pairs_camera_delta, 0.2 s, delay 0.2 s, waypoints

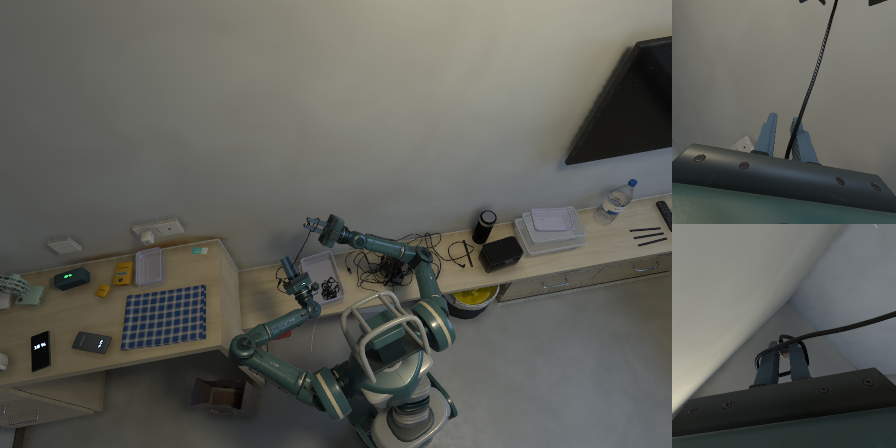R -98 -3 1586, -84 -31 -46, -43 88 20, 14. L -187 137 1678, -45 -89 2, 47 -22 86, 20. Base. Camera 1998, -7 -50 -86

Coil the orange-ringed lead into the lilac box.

R: position x=-15 y=-28 z=+123 rotation rx=-0.8 ry=+29.8 rz=+6.5 grip=-14 | L: position x=-4 y=+5 z=-2 rotation rx=-0.6 ry=-3.9 rz=-6.2 grip=-1 | base forward=+0 left=+0 turn_left=+0.0
